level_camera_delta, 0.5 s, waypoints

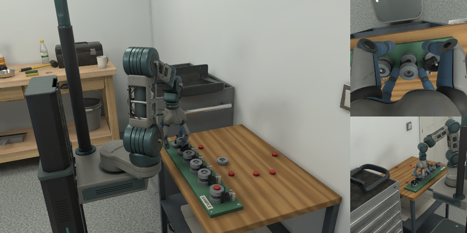R -25 624 1212, 1 100 1, 55 -2 83, 77, tips 0 -52 158, 52 0 157, 0 44 158, -44 0 158. Base. Camera 714, -1 39 92, 100 3 0

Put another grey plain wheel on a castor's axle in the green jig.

R500506500500500499485t500499500i500500500m500488497r510500497 B500500500
